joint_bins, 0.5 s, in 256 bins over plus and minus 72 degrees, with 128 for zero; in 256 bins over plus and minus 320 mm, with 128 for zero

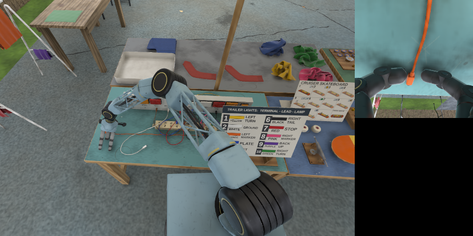R joints -23 88 44 68 -55 29 -107, 589 672 855, -4 36 -93, -100 -1 4, 22, tips 0 -24 157, 30 125 157, 0 22 160, -30 125 157. Torso joints 772. Base. Head -2 57. Camera 10 201 1910, 55 -1 -83, -3 -100 0

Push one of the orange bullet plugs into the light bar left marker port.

128 128 128 128 128 128 128 22 128 130 128 128 128 128 128 125 128 128 128 128 128 128 128 128 128 128
